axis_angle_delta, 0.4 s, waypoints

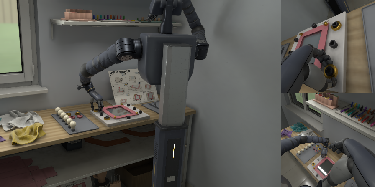R 288 -29 1459, -33 38 -87, 76 65 0, 96, tips 15 -12 123, 21 106 124, 4 106 125, -13 107 122, -28 104 102. L 494 315 802, 0 0 -100, 69 73 0, 35, tips 15 -20 124, 24 -70 126, 6 -70 126, -10 -43 55, -22 -42 51. Base. Camera -1414 618 1503, 91 -30 -28, -30 -95 5

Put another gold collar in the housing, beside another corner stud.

right position: -0.1 0.0 0.0; thumb: 0.0 0.0 0.0
left position: 0.4 4.9 2.1; rotation: 0.00 0.00 1.00 24.3; gripper: 4.8; thumb: 0.0 0.4 0.0; index: 0.0 -0.9 0.0; middle: 0.0 -0.9 0.0; ring: 0.0 0.2 0.4; little: 0.1 0.2 0.3
base: 0.0 0.0 0.0
